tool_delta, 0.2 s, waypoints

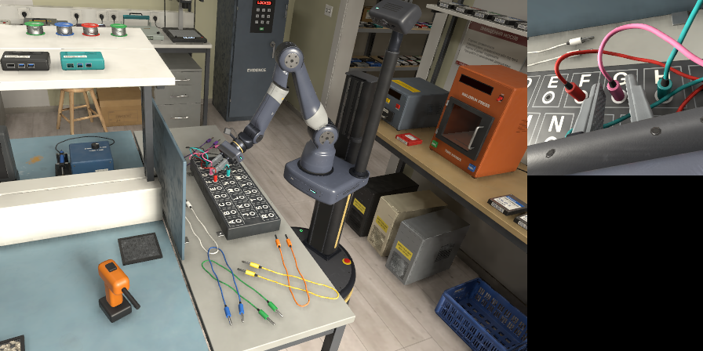R -106 847 1406, -67 52 -53, -62 0 78, 26. Base. Camera 924, 6 52 85, 99 -12 0

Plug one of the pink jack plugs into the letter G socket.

R502500488500500500501 B500500500
